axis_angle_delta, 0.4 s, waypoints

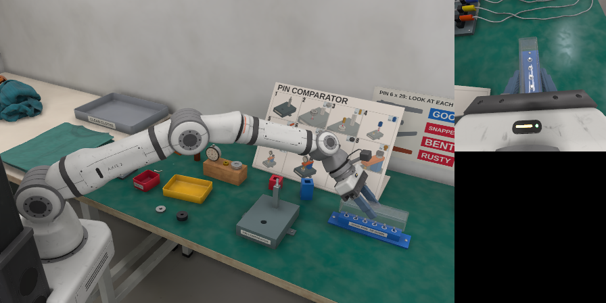R 262 -847 75, -25 -68 -69, -94 34 0, 41. Camera -673 -610 746, 86 16 -49, 18 -98 0

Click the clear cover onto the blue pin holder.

position: 0.1 0.1 -0.8; rotation: 1.00 -0.07 0.06 0.5; gripper: 3.1
